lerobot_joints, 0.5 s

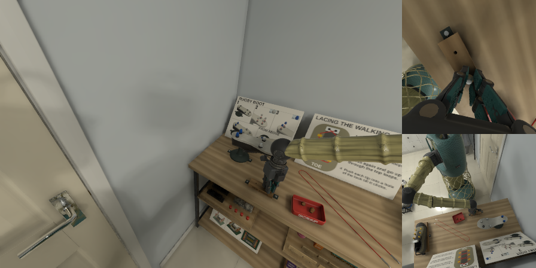R joints 113 33 51 110 -79 -61 -141, 693 -114 44, 0 -1 -100, 48 -88 1, 13. Torso joints 605. Camera 134 29 672, 78 28 -56, 34 -94 0
{"j1.pos": 113.0, "j2.pos": 33.3, "j3.pos": 51.2, "j4.pos": 109.8, "j5.pos": -79.4, "j6.pos": -60.8, "j7.pos": -141.2, "grip.pos": 12, "t1.pos": 604.9}

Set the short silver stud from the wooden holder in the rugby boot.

{"j1.pos": 118.4, "j2.pos": 33.9, "j3.pos": 54.9, "j4.pos": 106.8, "j5.pos": -71.7, "j6.pos": -67.7, "j7.pos": -145.6, "grip.pos": 0, "t1.pos": 604.0}
